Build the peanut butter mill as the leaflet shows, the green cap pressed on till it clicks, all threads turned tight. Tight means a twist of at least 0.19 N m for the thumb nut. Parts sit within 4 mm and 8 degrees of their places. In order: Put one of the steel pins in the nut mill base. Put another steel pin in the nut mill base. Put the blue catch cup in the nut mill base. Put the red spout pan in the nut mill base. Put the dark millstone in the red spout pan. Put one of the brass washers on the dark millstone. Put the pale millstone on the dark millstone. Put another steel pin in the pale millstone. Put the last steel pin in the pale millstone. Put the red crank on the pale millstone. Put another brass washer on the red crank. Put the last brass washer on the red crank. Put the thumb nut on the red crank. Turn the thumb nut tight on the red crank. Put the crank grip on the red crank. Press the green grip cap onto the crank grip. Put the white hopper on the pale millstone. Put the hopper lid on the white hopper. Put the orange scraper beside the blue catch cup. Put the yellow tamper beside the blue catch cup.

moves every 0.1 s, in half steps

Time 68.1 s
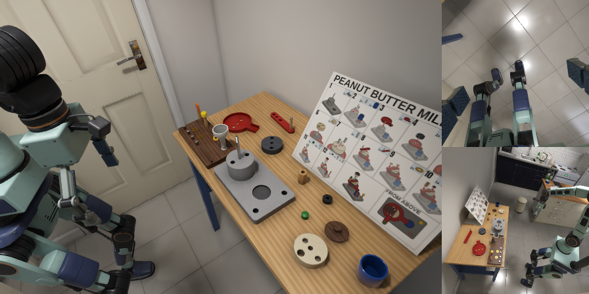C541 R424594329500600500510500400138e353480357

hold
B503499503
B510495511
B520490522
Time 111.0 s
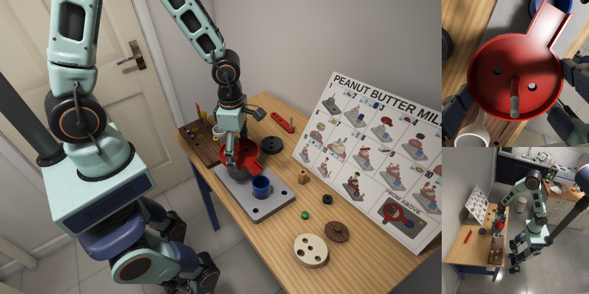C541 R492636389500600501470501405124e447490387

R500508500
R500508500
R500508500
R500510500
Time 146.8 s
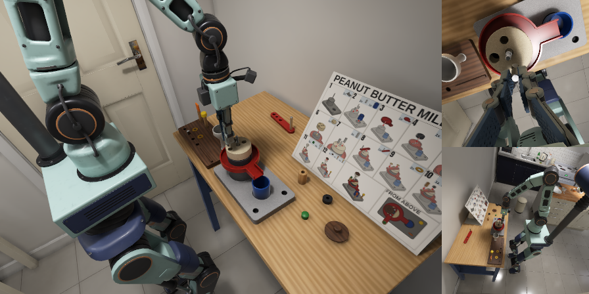C541 R485615385500600500541500409011e428479371

hold
hold
hold
R499502502
R499506502
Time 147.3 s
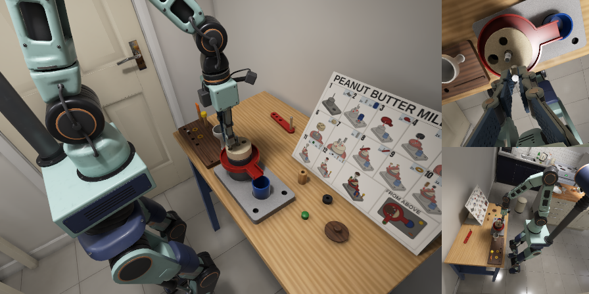C541 R486615385501600500541500409011e429480371

R500510500
R500510500
R500510500
R500510500
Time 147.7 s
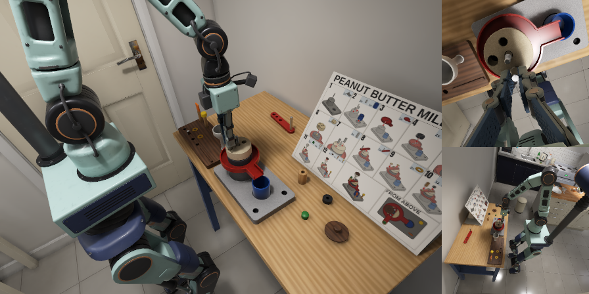C541 R486618385501600500541500409011e430480372

R500510500
R500510500
R500510500
R500510500
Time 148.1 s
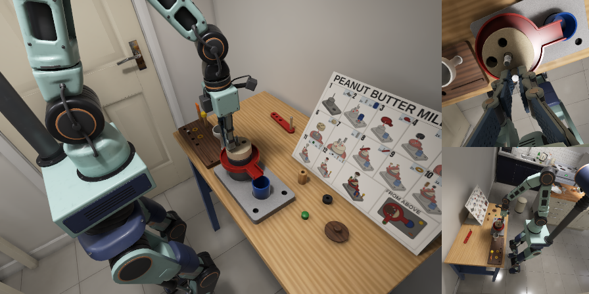C541 R486620385501600500541500409011e432481373

R500510500
R500510500
R500506500
hold
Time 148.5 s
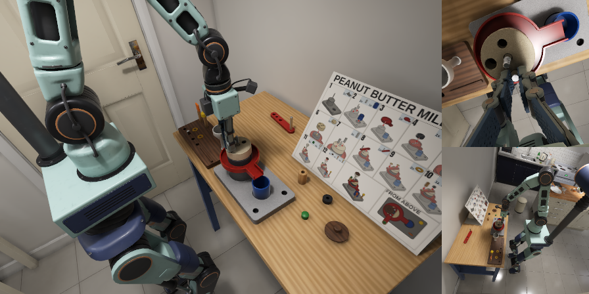C541 R486622385501600500541500409011e434481374

hold
R500502500
R500502500500500500510
R500502500500500500509
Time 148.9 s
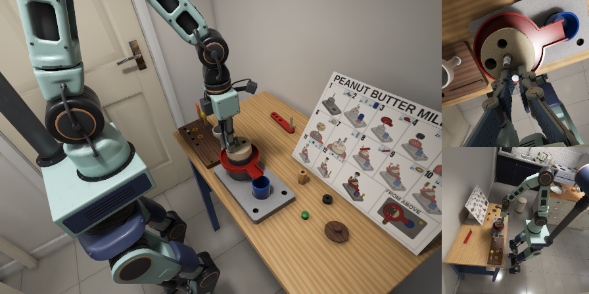C541 R486622385501600500541500409013e434481374

hold
hold
R500492500
R500480500
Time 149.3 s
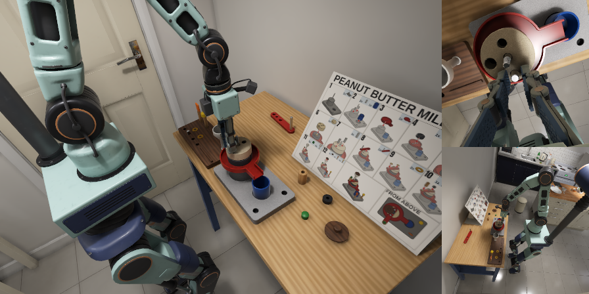C541 R485622385501600500541500409020e434481374

R497460505
R494440512500498500500
R481442529500496500500
R465460547499494502500
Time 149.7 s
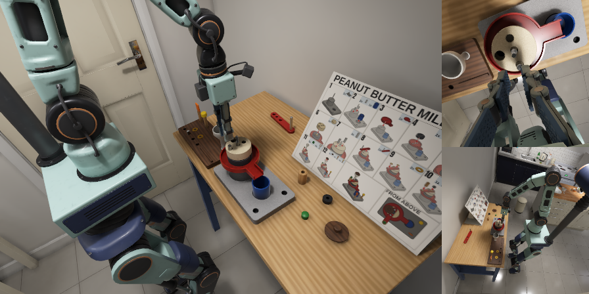C541 R484611388501600500542500409020e424478370

R453486566499492502506
R446510576500490500500
R442528578502490501500
R442538578502490501500
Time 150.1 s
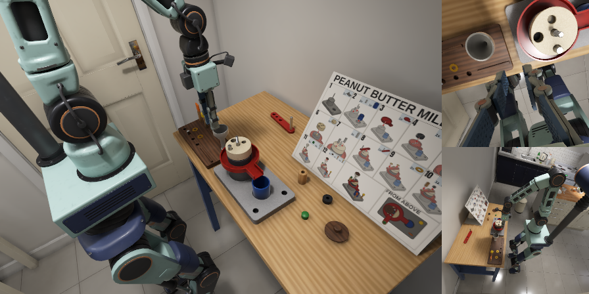C541 R472611404501600500549500413026e420478371

R446544576502490501500
R446548576502488501500
R446550576502488501500
R449548575502488501500
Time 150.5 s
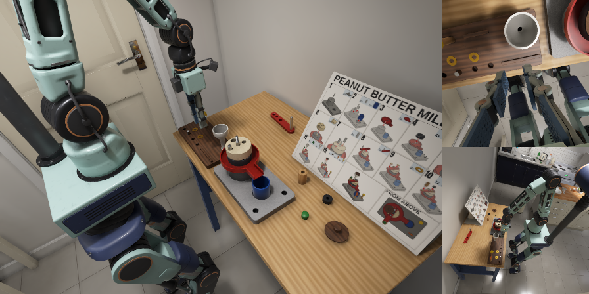C541 R460622420501600500556499417026e425481382

R450548573502490501500
R448548572502490501500
R448548572502490501500
R450548573502492501500
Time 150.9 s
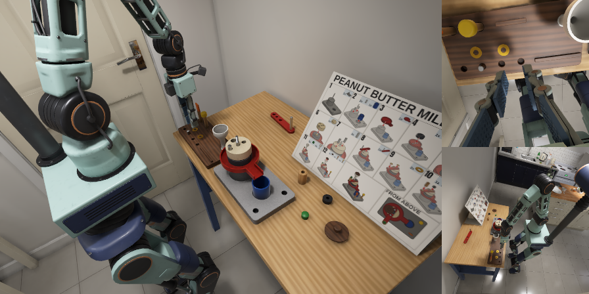C541 R449632436500600500562500422026e428486397

R454546564502492501500
R462542553502494501500
R476532535502496501500
R486524522
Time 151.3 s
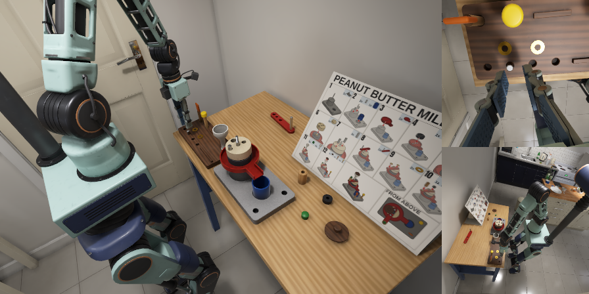C541 R440641448500600500566500424026e428493410

R493514510
hold
R500500500
hold
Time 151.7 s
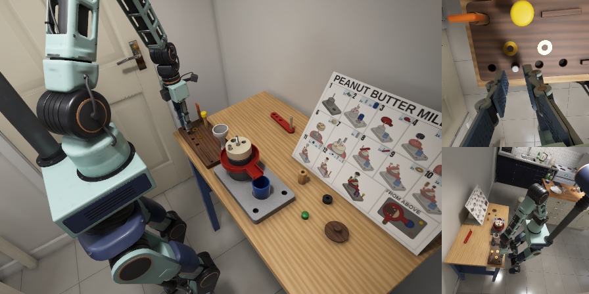C541 R439643449500600500566500425026e428494412

hold
R500510500
R500522500
R500534500
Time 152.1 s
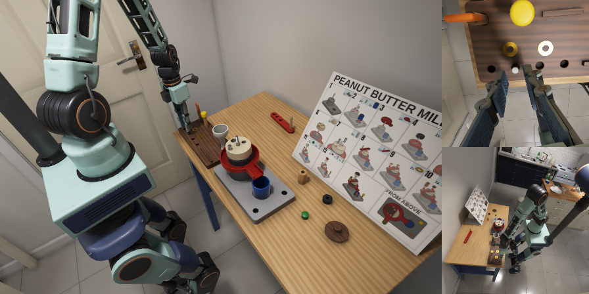C541 R439646449500600500566501425026e429496413

R500536500
R501528498
R500516500
R500506500
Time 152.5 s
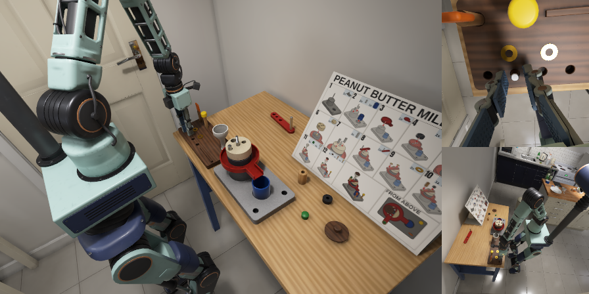C541 R440652449500600500566501425026e430500418

hold
R500500500500498500482
hold
hold
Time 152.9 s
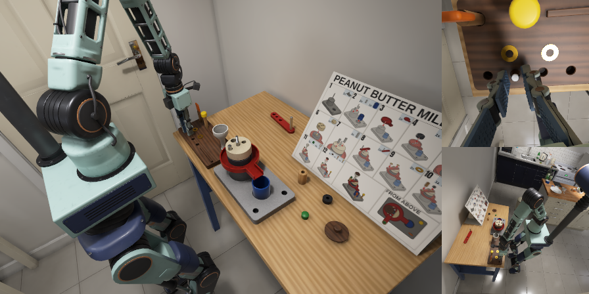C541 R440652449500600501566501425016e430500418

hold
hold
hold
R500500500500500500496
hold
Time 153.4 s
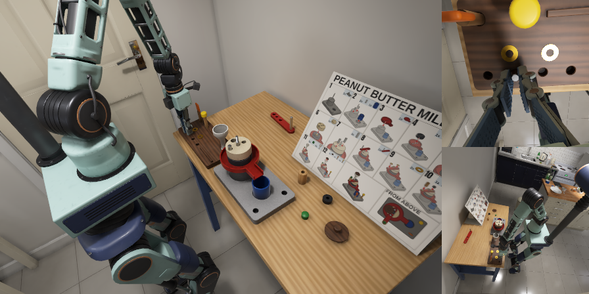C541 R440652449500600501566501425011e430500418

hold
hold
hold
R500486500
R500466500
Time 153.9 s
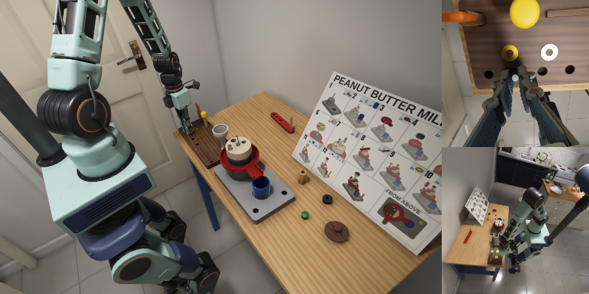C541 R440650449500600501566501425011e430499417

R499438497
R502416496
R514408485498502499500
R530412468
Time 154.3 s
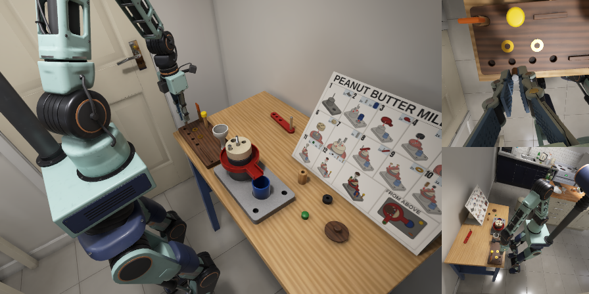C541 R441632446500600501566500425011e426489404

R549428451500502500500
R564446436500504500500
R573460427
R574468425497504501500
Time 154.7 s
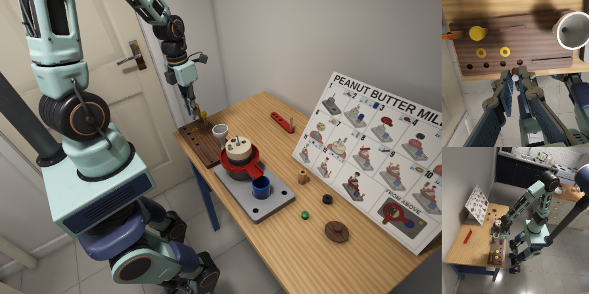C541 R455620433500600501564501423011e425482388

R575472423
R575472423498504499500
R575472423
R574472425498504499500
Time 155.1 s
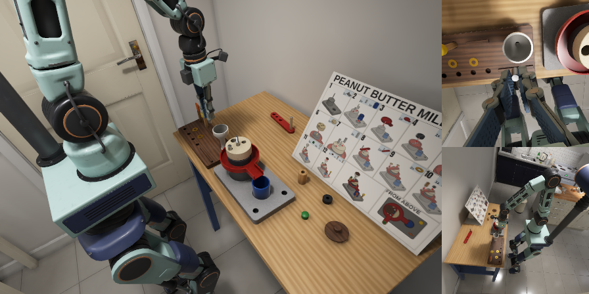C541 R472614416500600501562501422011e426480378

R574474425
R575474423498504499500
R575480423
R573488427498502499500
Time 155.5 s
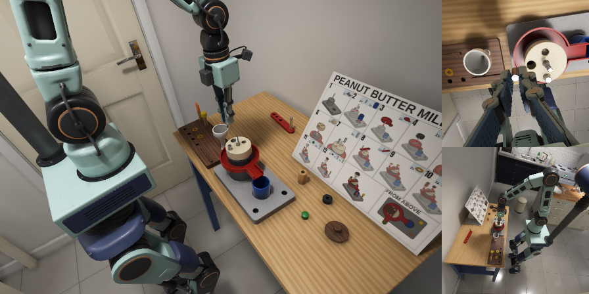C541 R488609400500600501560501420011e428480374

R560508439498502499500
R545526455
R526532475
R509526491
